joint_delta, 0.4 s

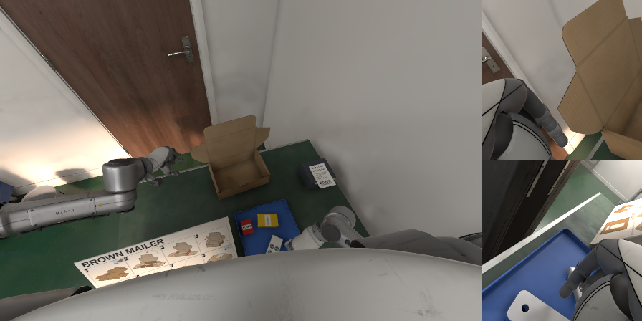R joints -26 38 -27 126 56 -77 -83, 180 -236 42, 0 0 -100, -33 94 0, 34, tips 13 16 134, 16 85 135, 6 47 80, -11 43 71. L joints 36 64 -81 120 -5 -37 89, 521 170 208, 9 -23 -97, -91 36 -17, 14, tips 15 -29 135, 17 -72 136, 7 -47 80, -11 -44 71. Torso joints 928. Base. Head -9 57. Camera 121 -10 833, 53 -8 -84, -15 -99 0

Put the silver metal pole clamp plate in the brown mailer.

R510491489457498522475500t501500500i500500500m500500500 Lt500500500i501500500m500500501r500500499 E499500
